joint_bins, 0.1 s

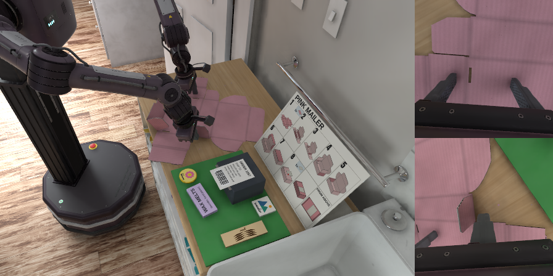R joints 90 29 -119 69 -41 17 -42, 617 -141 47, 16 33 -93, 1 -94 -33, 0. L joints 90 15 -122 77 -54 -3 -26, 554 80 16, 18 0 -98, 0 -100 0, 96. Torso joints 750. Base. Camera 810 -889 885, -13 66 -74, 98 20 0

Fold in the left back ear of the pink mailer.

136 125 129 140 114 122 137 93 132 133 129 131 126 131 125 129 128 128 128 128
